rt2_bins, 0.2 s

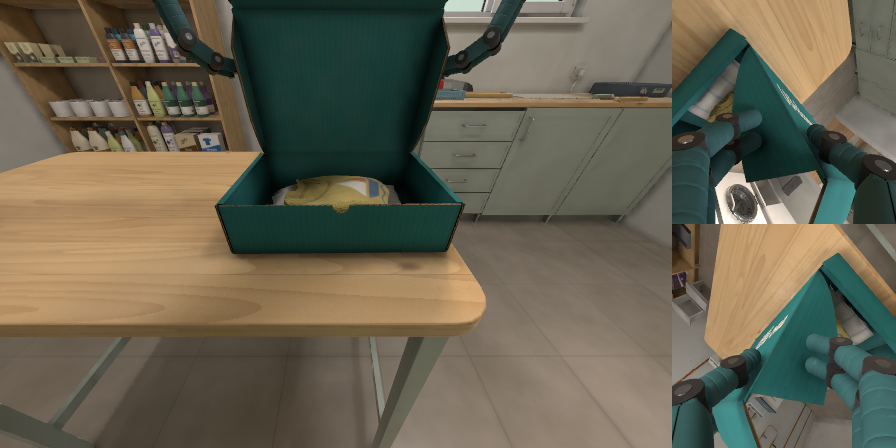R 606 -150 242, 19 59 -79, -64 -53 -55, 39, tips 0 -29 145, 12 28 146, -12 27 147. L 601 139 240, 22 -57 -79, 66 -51 55, 40, tips 0 29 146, 12 -28 147, -12 -28 147. Base. Head 0 34. Camera 196 0 217, 82 0 -57, 0 -100 0

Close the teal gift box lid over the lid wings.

0 122 127 125 128 124 128 176 128 128 128 128 128 128 128 128 128 122 128 125 128 124 127 179 128 128 128 128 128 128 128 128 128 128 128 128 128 128
